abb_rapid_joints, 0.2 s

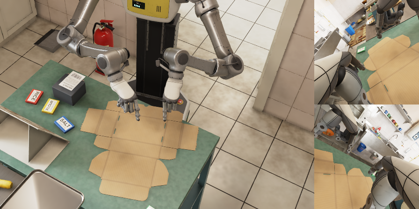R joints 62 19 -48 91 47 -67 13, 711 99 1020, 16 7 -99, 55 82 15, 74, tips 9 -10 133, 17 112 134, 6 47 80, -11 43 71. L joints 36 43 -30 123 30 -100 57, 629 248 999, 0 0 -100, -99 -10 0, 73, tips 9 10 133, 17 -111 135, 6 -47 80, -11 -44 71. Torso joints 753. Base. Camera 1778 466 2362, -64 -15 -75, -28 96 5
T_ROB_R: MoveAbsJ [61.9,19.3,-48.0,91.4,47.3,-66.6,12.9], vmax, fine, tool0;
T_ROB_R: g_MoveTo 73.9;
T_ROB_R: Set_thumb [8.7,-10.2,133.0];
T_ROB_R: Set_index [16.7,112.3,133.9];
T_ROB_R: Set_middle [6.4,47.5,80.1];
T_ROB_R: Set_ring [-10.8,43.2,71.0];
T_ROB_L: MoveAbsJ [35.8,43.2,-30.0,122.9,30.1,-99.6,56.8], vmax, fine, tool0;
T_ROB_L: g_MoveTo 73.0;
T_ROB_L: Set_thumb [8.7,10.2,133.0];
T_ROB_L: Set_index [16.8,-110.6,134.9];
T_ROB_L: Set_middle [6.4,-47.4,80.3];
T_ROB_L: Set_ring [-10.9,-43.8,71.4];
Set_torso [752.7];
Set_base [0.0,0.0,0.0];

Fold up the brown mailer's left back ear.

T_ROB_R: MoveAbsJ [60.6,17.8,-45.0,90.8,50.1,-74.2,11.5], vmax, fine, tool0;
T_ROB_R: g_MoveTo 73.6;
T_ROB_R: Set_thumb [8.8,-9.9,133.1];
T_ROB_L: MoveAbsJ [35.8,43.1,-30.1,122.9,30.0,-99.5,56.8], vmax, fine, tool0;
T_ROB_L: g_MoveTo 72.7;
T_ROB_L: Set_thumb [8.8,9.9,133.1];
T_ROB_L: Set_index [16.7,-112.5,134.8];
T_ROB_L: Set_middle [6.4,-47.5,80.3];
T_ROB_L: Set_ring [-10.9,-43.8,71.3];
